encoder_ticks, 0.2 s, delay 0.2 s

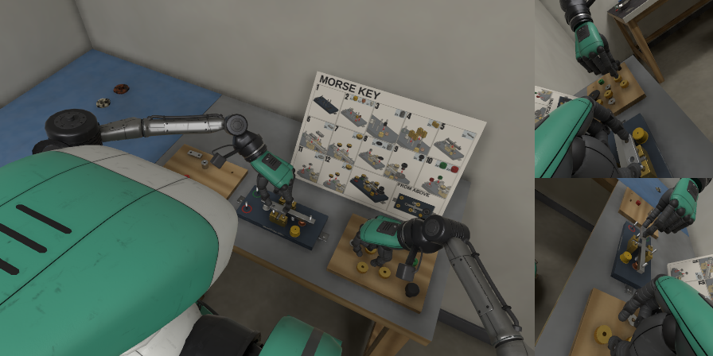R joints 73 76 -77 109 111 -59 -53, 431 -240 77, 0 0 -100, 23 97 0, 10, tips 16 29 124, 15 65 125, 6 43 74, -10 40 66, -21 39 59. L joints 87 37 -92 89 124 -55 -53, 462 -1 91, -12 -15 -98, 4 99 -16, 19, tips 15 -23 124, 16 -70 125, 6 -45 63, -10 -42 56, -22 -42 51. Torso joints 281. Base. Camera -45 -220 849, 58 28 -77, 44 -90 1
2880,2908,1175,3285,3313,1376,1442,10,16,29,124,15,65,125,6,43,74,-10,40,66,-21,39,59,3040,2466,1001,3061,3461,1422,1441,19,15,-23,124,16,-70,125,6,-45,63,-10,-42,56,-22,-42,51,281,0,0,2048

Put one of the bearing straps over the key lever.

2880,2908,1175,3285,3313,1376,1442,11,15,29,124,15,65,125,6,43,74,-10,40,65,-21,39,59,3044,2464,997,3059,3456,1424,1450,4,16,-34,122,17,-56,122,6,-45,63,-11,-43,56,-21,-41,51,281,0,0,2048
